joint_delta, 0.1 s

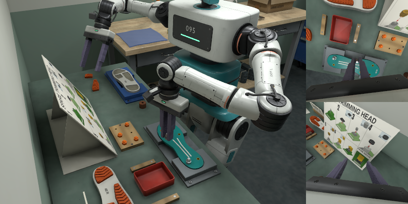R joints 46 88 -33 134 -98 69 28, 437 -301 193, 54 20 -82, 34 -94 0, 76. L joints 75 42 -75 118 -98 99 84, 391 152 84, 1 -1 -100, 17 -98 1, 16. Torso joints 380. Base. Camera 873 688 702, -51 -65 -55, -78 62 -1

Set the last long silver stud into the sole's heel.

R501499500501499503502500 L473623526570511494642484 B500500500
